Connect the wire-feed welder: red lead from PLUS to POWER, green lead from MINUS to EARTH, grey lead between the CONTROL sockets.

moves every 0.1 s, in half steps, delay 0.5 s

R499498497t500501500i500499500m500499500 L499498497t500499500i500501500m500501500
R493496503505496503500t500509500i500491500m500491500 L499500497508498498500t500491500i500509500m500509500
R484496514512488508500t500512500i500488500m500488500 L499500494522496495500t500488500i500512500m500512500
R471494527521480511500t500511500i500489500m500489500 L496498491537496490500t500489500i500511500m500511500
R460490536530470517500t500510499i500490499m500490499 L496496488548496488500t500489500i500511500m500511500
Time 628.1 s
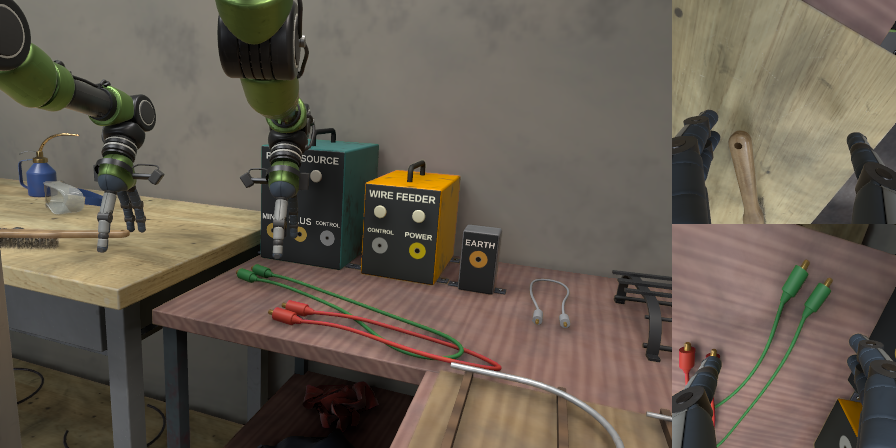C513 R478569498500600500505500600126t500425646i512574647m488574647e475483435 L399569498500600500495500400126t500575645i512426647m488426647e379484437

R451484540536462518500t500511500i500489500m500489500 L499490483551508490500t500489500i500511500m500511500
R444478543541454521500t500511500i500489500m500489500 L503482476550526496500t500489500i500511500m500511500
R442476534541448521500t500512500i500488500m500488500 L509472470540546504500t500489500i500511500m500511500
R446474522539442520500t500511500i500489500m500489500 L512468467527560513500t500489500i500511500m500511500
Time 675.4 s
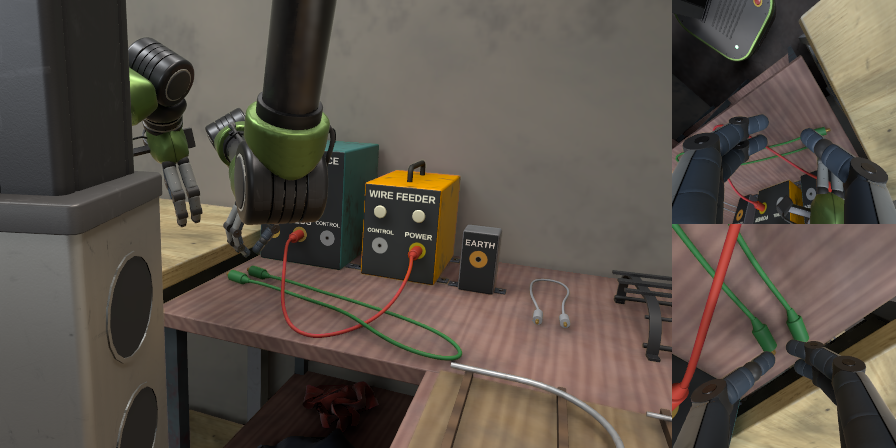C513 R459574504483598511416492447015t500482646i512510647m488517647e484526409 L440549465518598510453500588033t500526645i512476647m488476647e388533384

Rt500498503m500499502
Rt500502501m500497501
Rt500504501m500496501
Rt500504500m500495500
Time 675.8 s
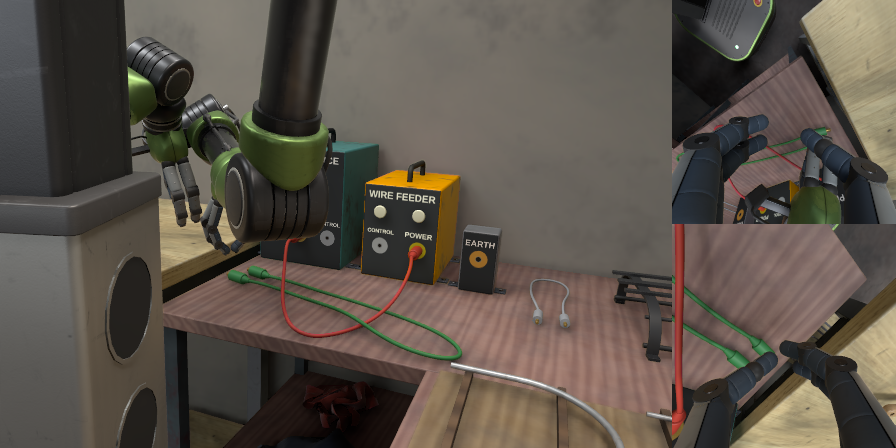C513 R453570490483598513408489462000t500490643i512502645m488512645e484529400 L440549464518598510453500588033t500526645i512476647m488476647e388533384

R499498497t500504499i500499499m500496499
R502500504500496500500t500501499i500501499m500499499
R509504513500490500500t500493500i500509500m500507500
R515508524501482498500t500484501i500517501m500516501
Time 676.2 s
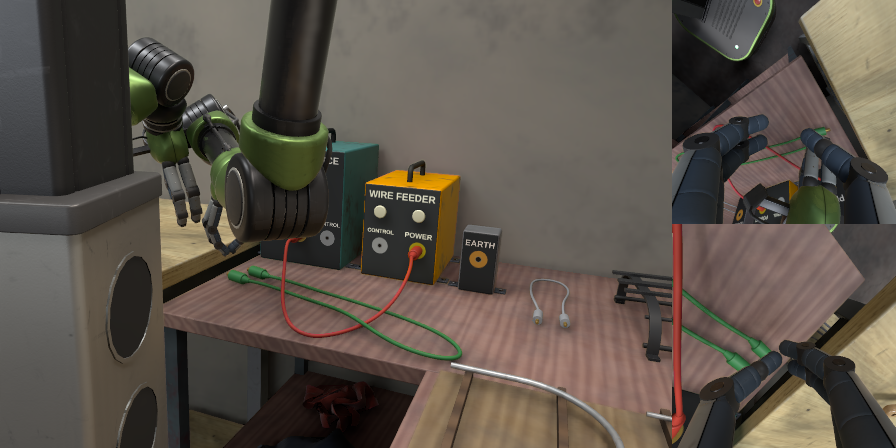C513 R452570490483598512408488462000t500490645i512504647m488510647e484529400 L440549465518598510453500588033t500526645i512476647m488476647e388533384

R520510532501476498500t500482500i500519500m500517500
R526514541504470498500t500487500i500514500
R531516548504466498500
R533520552504462498500m500503500
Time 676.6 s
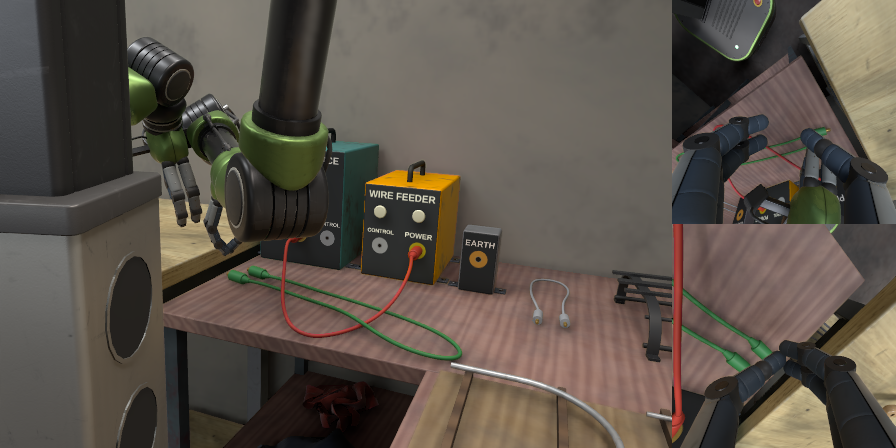C513 R453570490482598512409488461000t500493645i512504646m488506646e484529400 L440549464518598510453500588033t500526645i512476647m488476647e388533384

R533520552502462497500
R531518548502464497500
R527514543504468498500
R522512536504474498500
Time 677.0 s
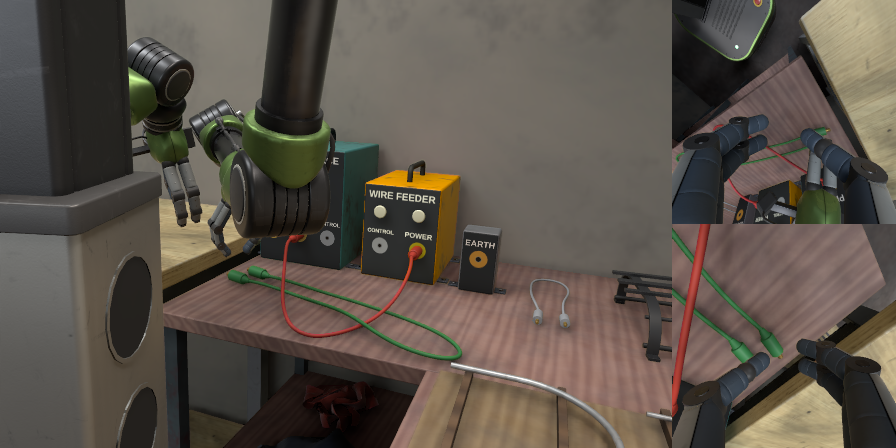C513 R456572496482598510415489448030t500476645i512522647m488523646e485529402 L440549465518598510453500588033t500526645i512476647m488476647e388533384

R519508526503480499500
R511504516503488499500
hold
R502500501
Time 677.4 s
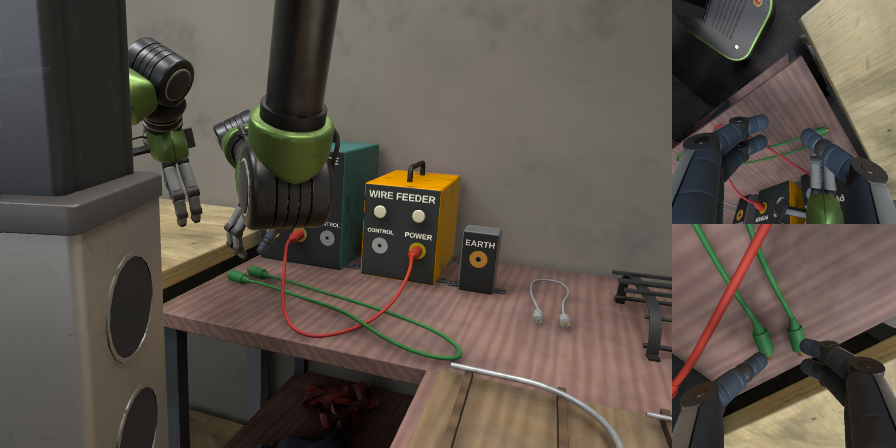C513 R462576505482598506429491430033t500474645i512524647m488524646e486527407 L440549465518598510453500588033t500526645i512476647m488476647e388533384

R501500498
hold
hold
R498518496498502499500
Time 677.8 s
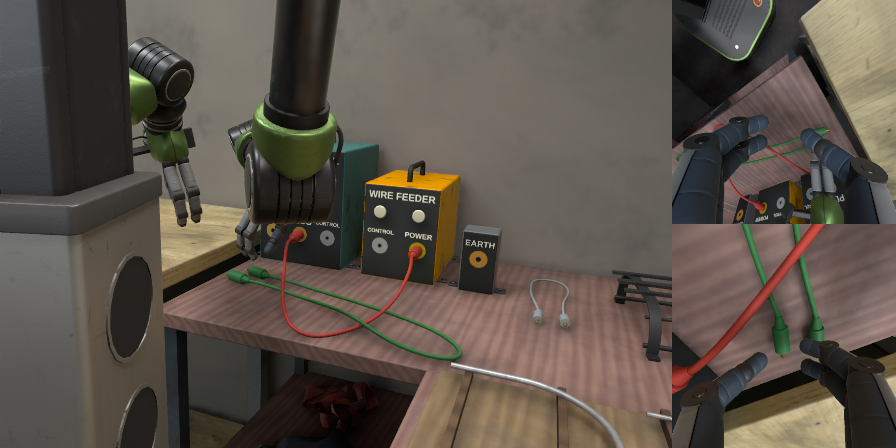C513 R465578510482598505437493422033t500474645i512524647m488524646e487526410 L440549465518598510453500588033t500526645i512476647m488476647e388533384

R494538494498506499500
R495550492
R502548489
R511538486
R517524485
R515512488
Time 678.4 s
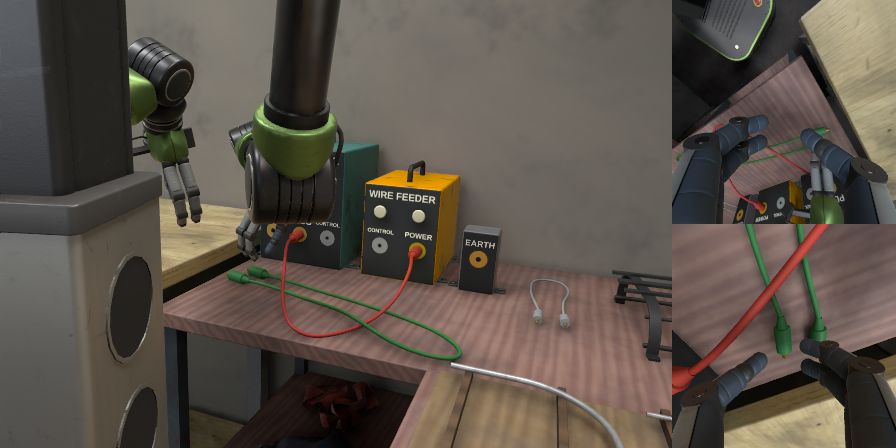C513 R465579510482598506437493422033t500474645i512524647m488524646e487526410 L440549464518598510453500588033t500526645i512476647m488476647e388533384

hold
hold
hold
R502502494500502500500t500503500i500496500m500496500
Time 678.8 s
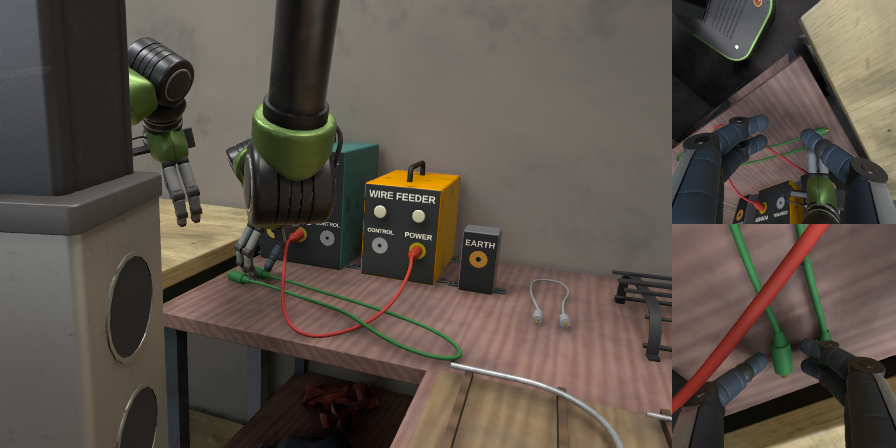C513 R465587509482598505436493424033t500474645i512524647m488524646e487527409 L440549465518598510453500588033t500526645i512476647m488476647e388533384

Rt500504500i500495500
Rt500504500i500495500m500495500
R500502496t500504500i500495500m500495500
Rt500504500i500495500m500496500
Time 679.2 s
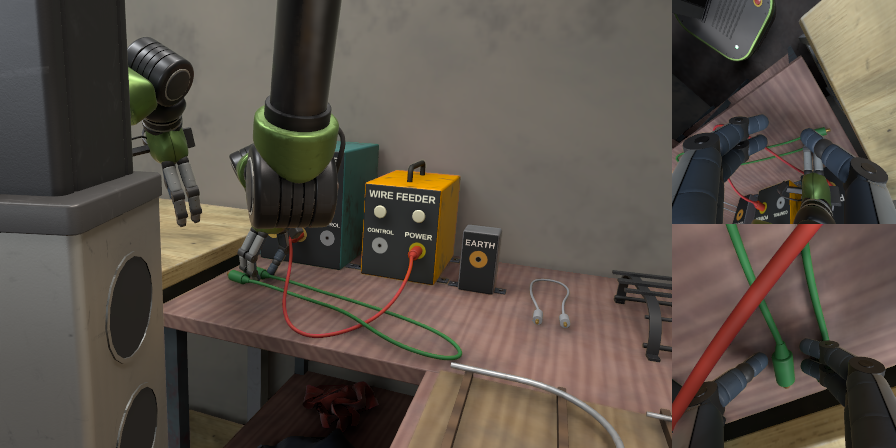C513 R467588508483598506436493424033t500475645i512524647m488524646e488527407 L440549464518598510453500588033t500526645i512476647m488476647e388533384

Rt500504500i500495500m500495500
Rt500504500i500495500m500495500
Rt500499500i500495500m500501500
Ri500495500m500501500
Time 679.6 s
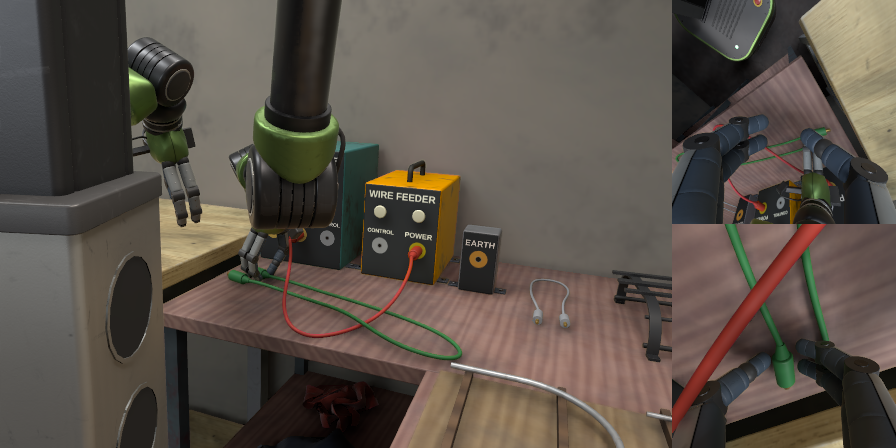C513 R467588507483598506435493424025t500478645i512520647m488520646e488527407 L440549465518598510453500588033t500526645i512476647m488476647e388533384

Ri500495500
Ri500494500
hold
Rt500508498i500493497m500493498
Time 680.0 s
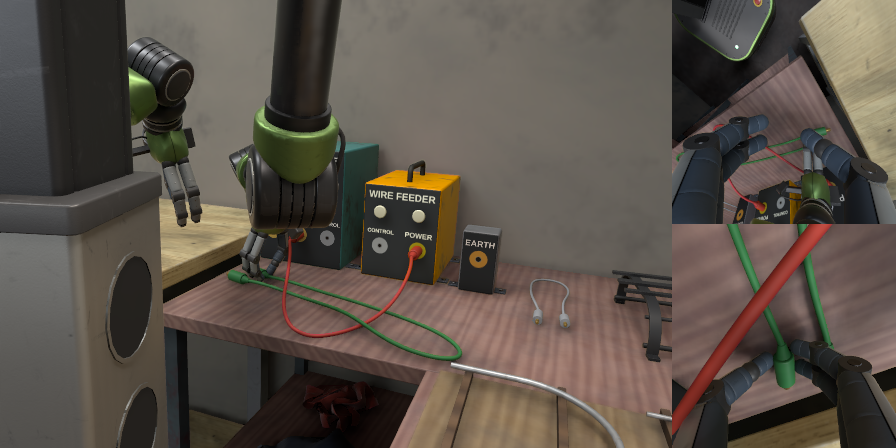C513 R467588507483598506435493424018t500481645i512514647m488517647e488527407 L440549464518598510453500588033t500526645i512476647m488476647e388533384

Rt500526488i500480489m500479491
Rt500539475i500469480m500468483
Rt500542470i500465477m500465480
R501498498t500540472
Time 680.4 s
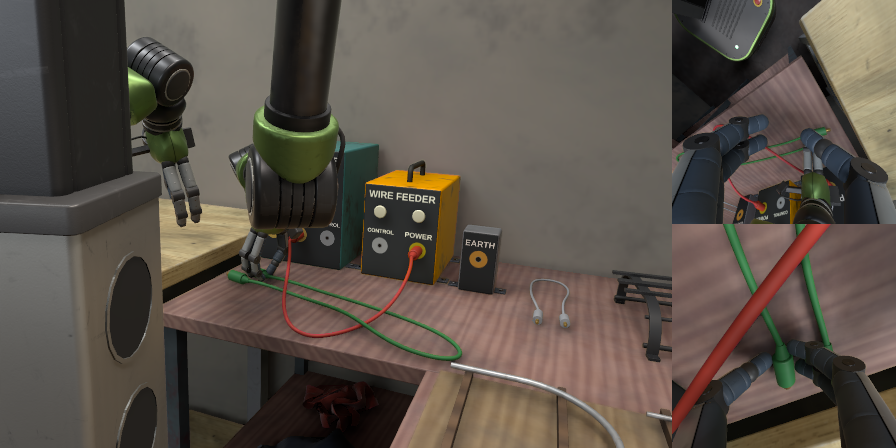C513 R467588507483598506435493424018t500479645i512511647m488518647e488527407 L440549464518598510453500588033t500526645i512476647m488476647e388533384

R496482502500502500500i500465478
R490464508500506500500t500538474
R487452513501516503500
R486452515500528504500t500535478i500468481m500469484
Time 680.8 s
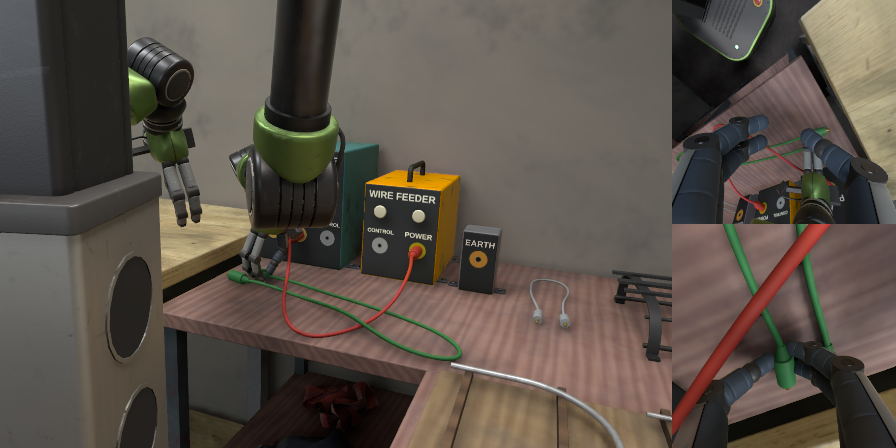C513 R467588507483598506435493424012t500483643i512510646m488515646e488527407 L440549465518598510453500588033t500526645i512476647m488476647e388533384

R486458515498536506500t500530483i500472485m500473487
R486464515498542506500t500532481i500471483m500472486
R488472516498544506500t500535477i500468480m500468483
R490478515498544506500t500538473i500465477m500465480
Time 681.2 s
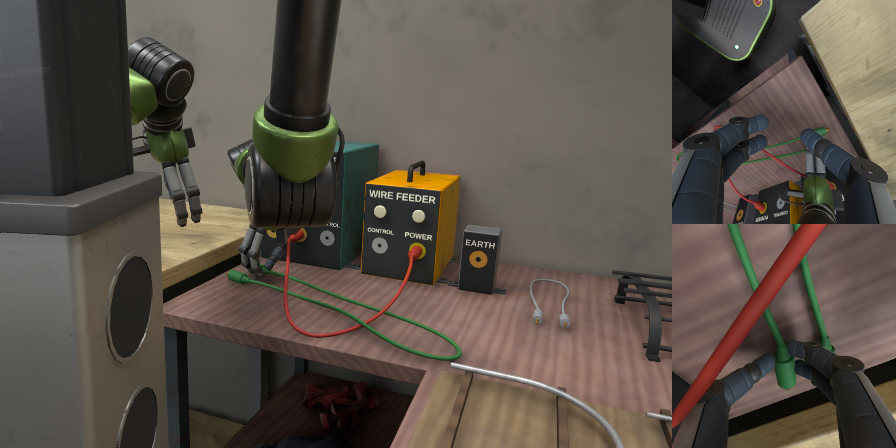C513 R466585508483598506434493426012t500484643i512510646m488515646e487527408 L440549465518598510453500588033t500526645i512476647m488476647e388533384

R492482516500544504500
R495486516498546506500t500538474
R495488516498546506500t500536476i500466479m500467482
R498490515497546505500t500532481i500470482m500471485
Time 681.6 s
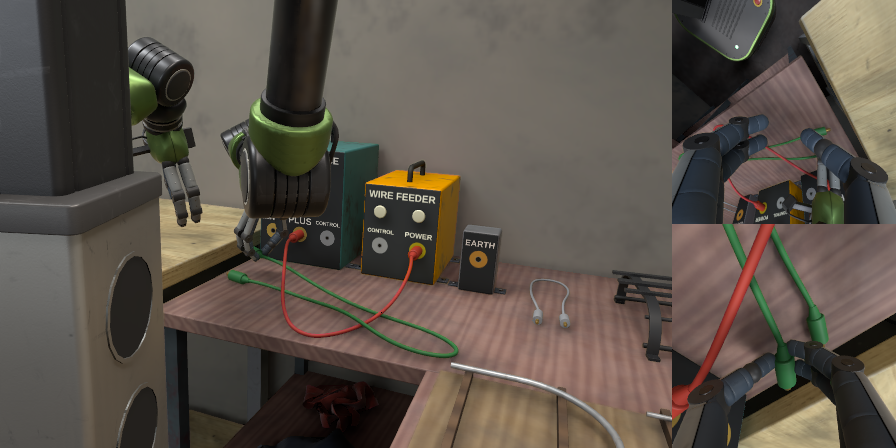C513 R464578511481598509419490442012t500484643i512510647m488516646e485525412 L440549465518598510453500588033t500526645i512476647m488476647e388533384

R496492517497544505500t500528485i500474486m500475488
R498494515497544505500
R498494518498544506500
R498492518500546504500
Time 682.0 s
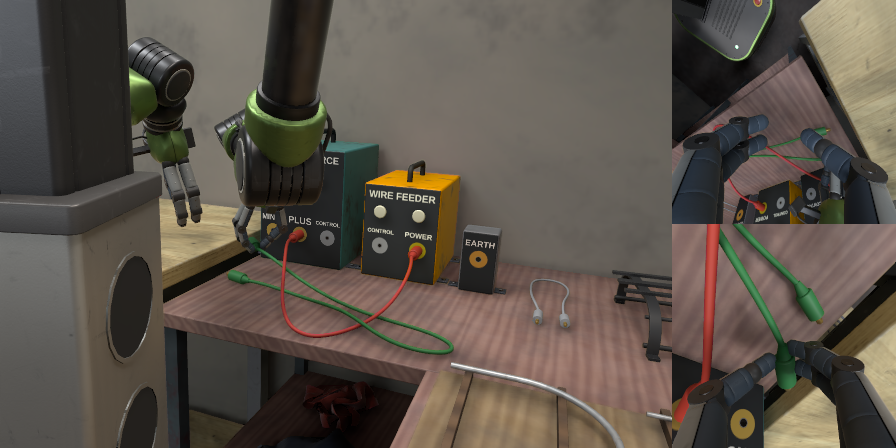C513 R462576514481597514407486466011t500484643i512510647m488516646e483522417 L440549465518598510453500588033t500526645i512476647m488476647e388533384

R499492521500544504500
R499494523498542506500
R503496525498536506500
R504496527500530504500
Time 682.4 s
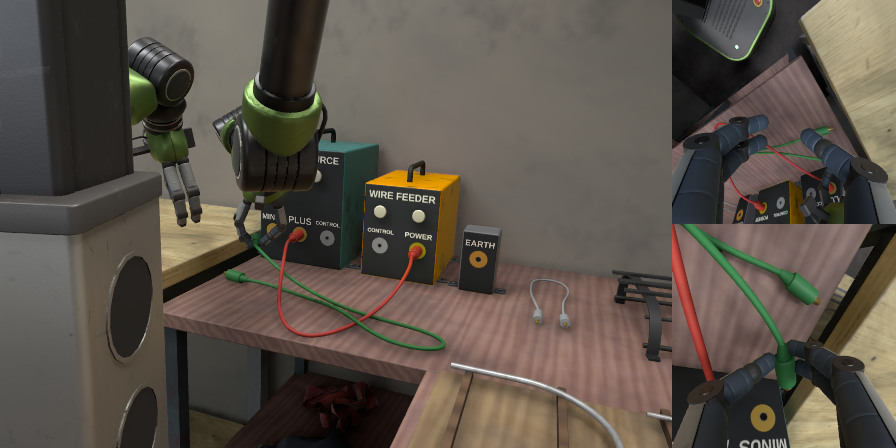C513 R462575518482597518402483492012t500484643i512510647m488516646e481519423 L440549465518598510453500588033t500526645i512476647m488476647e388533384

R507496526501522503500
R508498524499514502500
R506498516499508502500
hold
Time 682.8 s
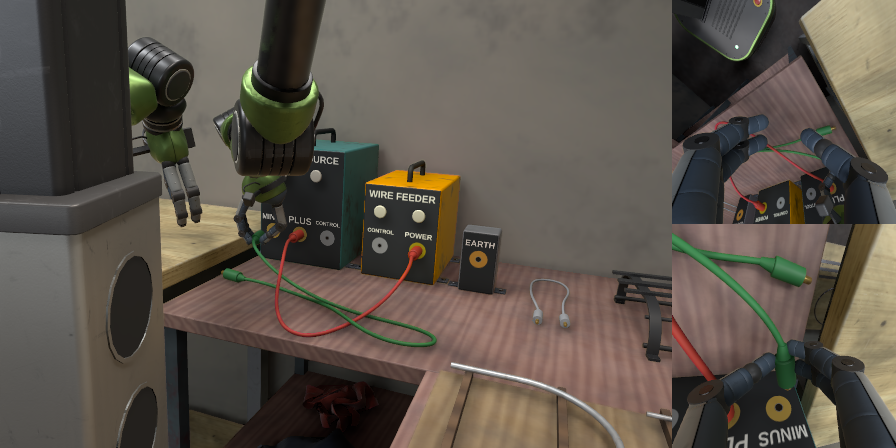C513 R462574522484596522404480518012t500484643i512510647m488516646e480515429 L440549464518598510453500588033t500526645i512476647m488476647e388533384

hold
hold
R500498500
R502498504500506500500
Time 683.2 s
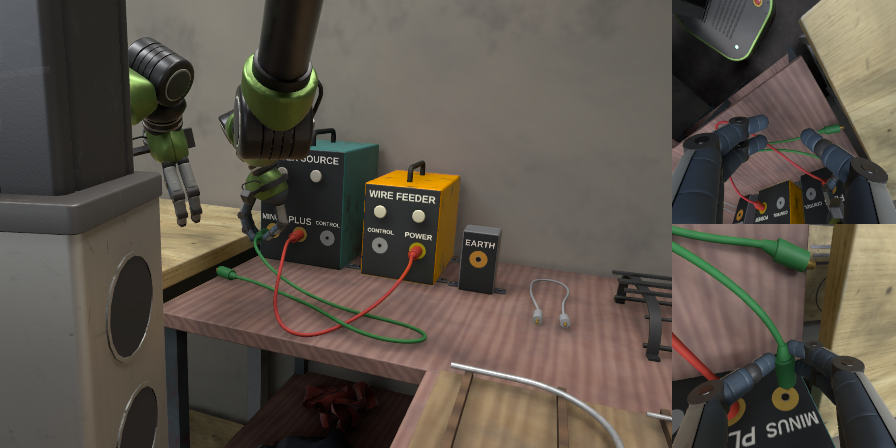C513 R463574527485596523407478530012t500484643i512510647m488516646e479510435 L440549465518598510453500588033t500526645i512476647m488476647e388533384

R504498509497510501500
R505498510496512502500
R505498510
R505498510
R505496510
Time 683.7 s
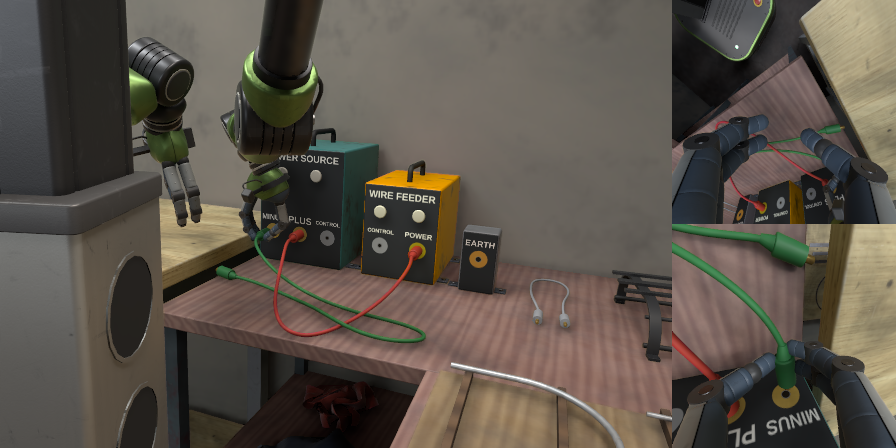C513 R463574527485596523408478532012t500484643i512510647m488516646e479509437 L440549464518598510453500588033t500526645i512476647m488476647e388533384

R505498510
R504496509
Rt500532482i500470483m500471486
Rt500535478i500467480m500468483
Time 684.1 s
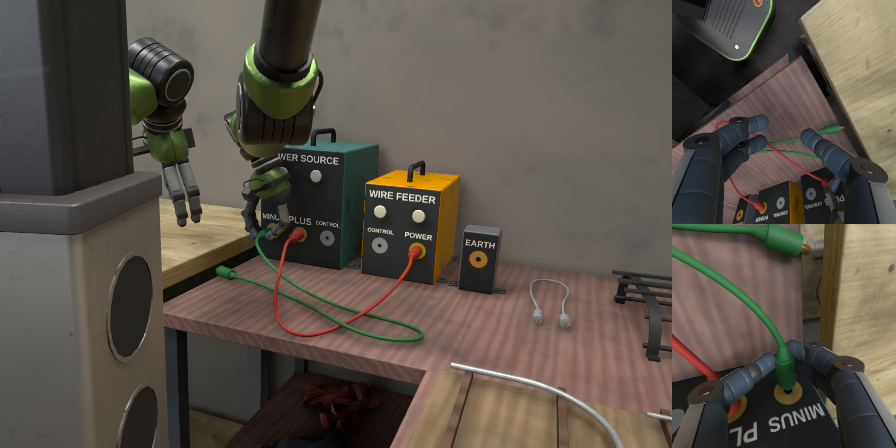C513 R464574530485596522410478537012t500484643i512510647m488516646e479505440 L440549465518598510453500588033t500526645i512476647m488476647e388533384

R502498504t500538474i500464477m500465480
hold
hold
R503498507
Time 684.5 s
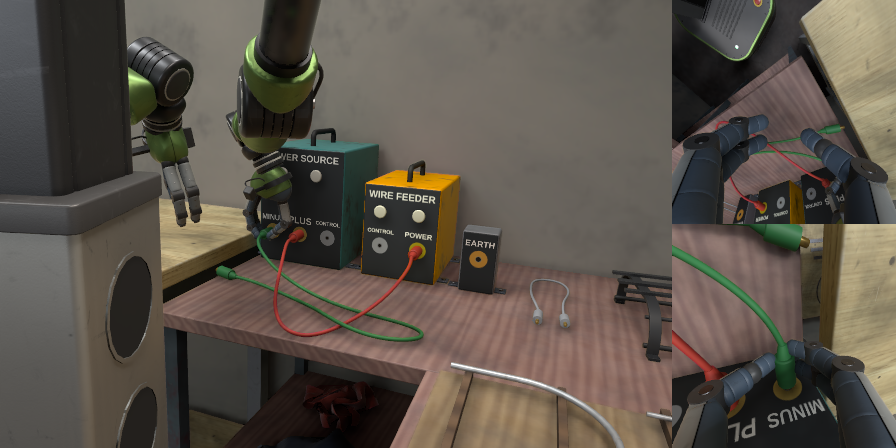C513 R465574531485596522410478537012t500484643i512510647m488516646e479503442 L440549464518598510453500588033t500526645i512476647m488476647e388533384

R507498512
R508498517
R508498517
R509496523
R512496526
R512496526
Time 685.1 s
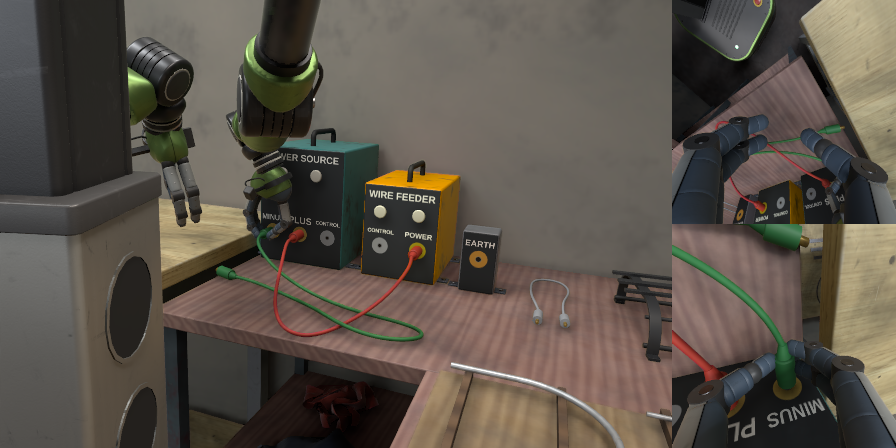C513 R465574531485596522410478537012t500484643i512510647m488516646e479503443 L440549464518598510453500588033t500526645i512476647m488476647e388533384

hold
hold
hold
R506498516
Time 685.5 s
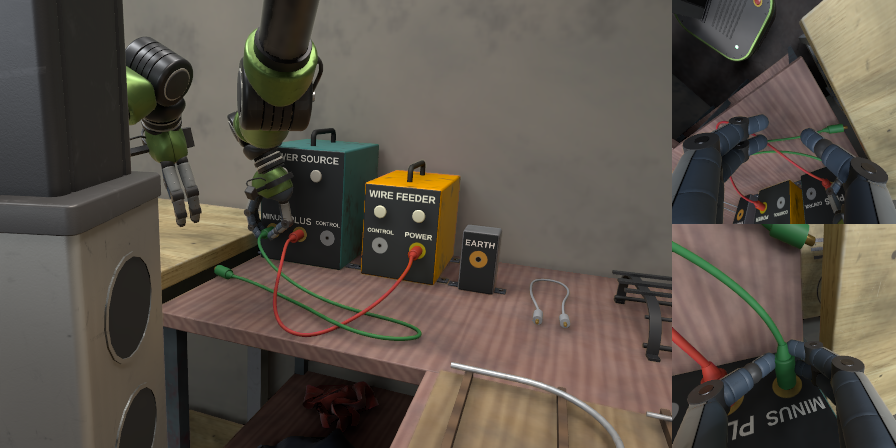C513 R465574532485597521410478537012t500484643i512510647m488516646e479500445 L439549464518598510453500588033t500526645i512476647m488476647e388533384

R504498505
R499498494
R498498492
hold
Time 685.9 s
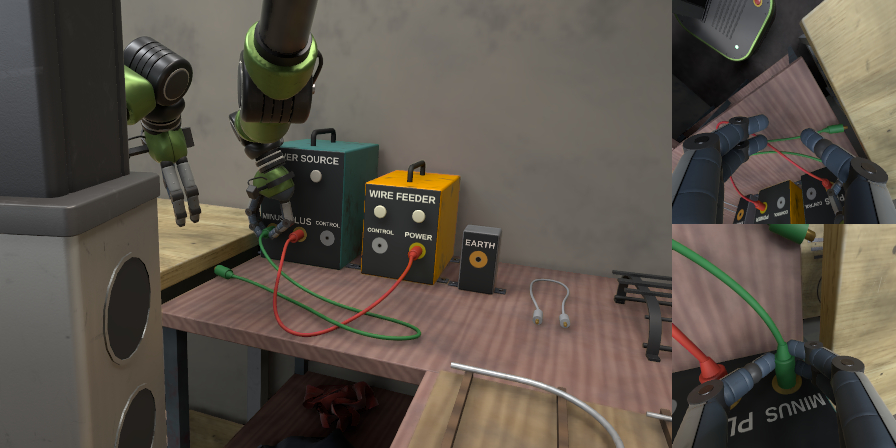C513 R466574533485597521410478537012t500484643i512510647m488516646e479498447 L439549464518598510453500588033t500526645i512476647m488476647e389533384

hold
hold
hold
Rt500537475i500465478m500466481
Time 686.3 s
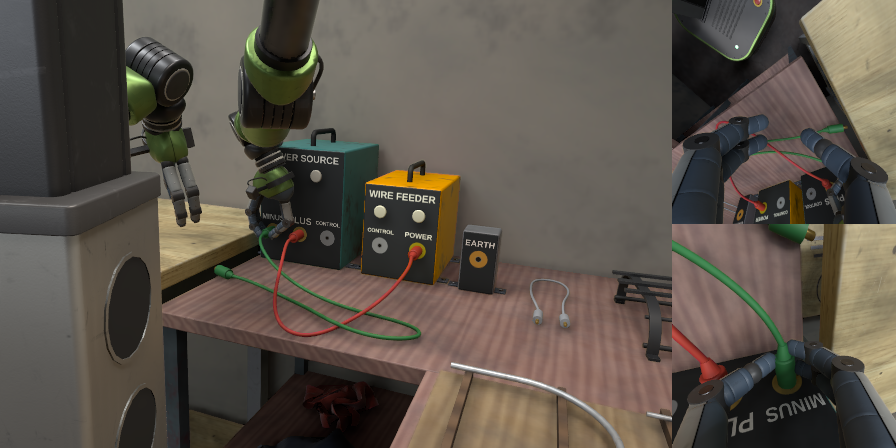C513 R466574533485596522410478537011t500484643i512510647m488516646e479500445 L440549465518598510453500588033t500526645i512476647m488476647e389533384

Rt500528484i500475485m500474487
Rt500508497i500496496m500493497
Rt500492502i500512499m500507500
Rt500489503i500515500m500509500
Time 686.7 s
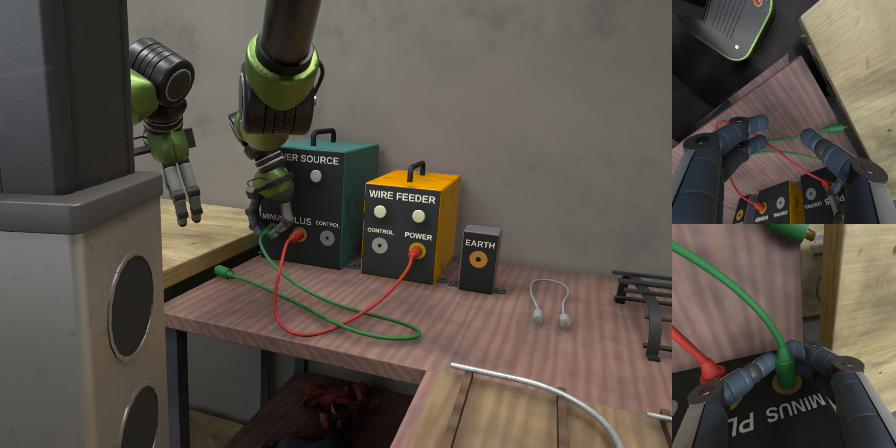C513 R466574533485596523410478537011t500485643i512510647m488516646e479502444 L440549465518598510453500588033t500526645i512476647m488476647e388533384

Rt500488503i500515500m500509500
Rt500493502i500508501m500506501
Rt500499500i500502500m500501500
R501494498t500501500 L497498501
R503480492m500499500 L487498506500504500500
R504462483500498500500t500501500i500499500 L474498512500508500500
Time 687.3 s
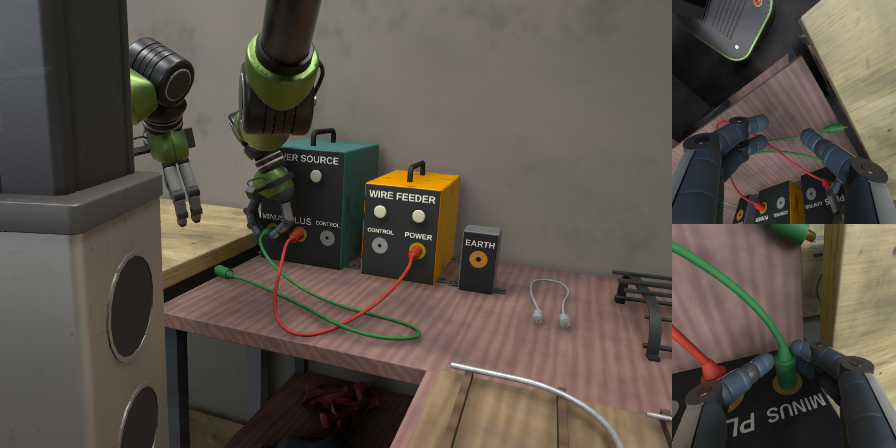C513 R465574533485596522410478537023t500479644i512518646m488520646e479502444 L440549464518598510453500588033t500526645i512476647m488476647e388533384

R501450469501488498500 L458500521500512500500
R495446456502476497500 L448500526502514501500
R487462449503458495500 L445500527502514501500
R480480447504444493500 L446500525502514501500
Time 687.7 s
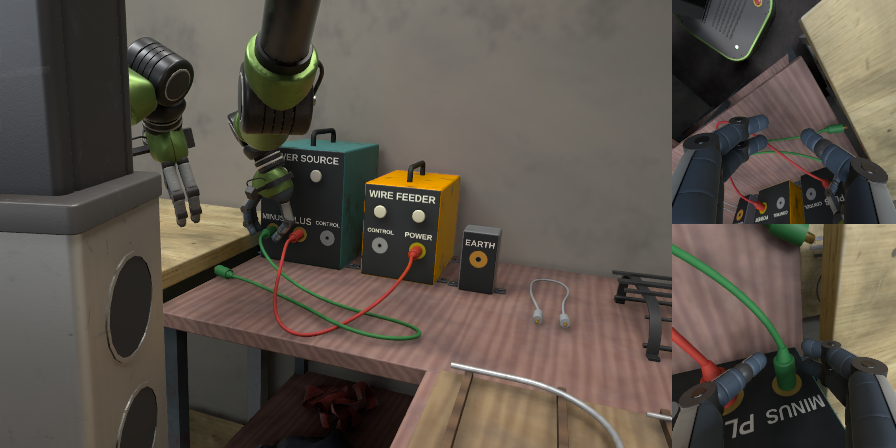C513 R465574532485596522410478537035t500473646i512526646m488525646e479502444 L440549465518598510453500588033t500526645i512476647m488476647e388533384

R474494448505434492500 L457500520500512500500
R474500448505432492500 L466500516501508498500
R473502449505430492500
R476502449505430492500 L492498502502502501500
